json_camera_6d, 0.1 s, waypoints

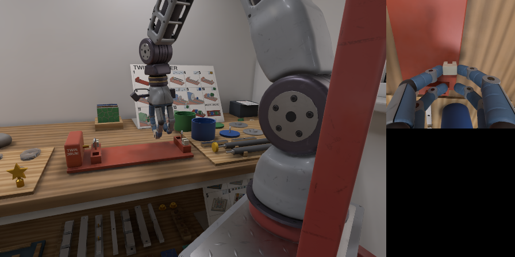R -103 5 774, 4 95 32, -46 -27 85, 20, tips 18 -19 147, 18 18 147, -18 13 145, -18 -14 145. Base. Camera 290, 3 -96 -28
{"arm": {"position": [-0.103, 0.005, 0.774], "rotation": [-0.886, 0.178, -0.428, -0.462, -0.269, 0.845], "gripper": 0.020, "thumb": [0.018, -0.019, 0.147], "index": [0.018, 0.018, 0.147], "middle": [-0.018, 0.013, 0.145], "ring": [-0.018, -0.014, 0.145]}, "base": [0.000, 0.000, 0.000]}

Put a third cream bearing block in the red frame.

{"arm": {"position": [-0.126, -0.005, 0.798], "rotation": [-0.772, 0.467, -0.432, -0.600, -0.308, 0.739], "gripper": 0.005, "thumb": [0.018, -0.015, 0.146], "index": [0.018, 0.011, 0.145], "middle": [-0.018, 0.013, 0.145], "ring": [-0.018, -0.013, 0.145]}, "base": [0.000, 0.000, 0.001]}
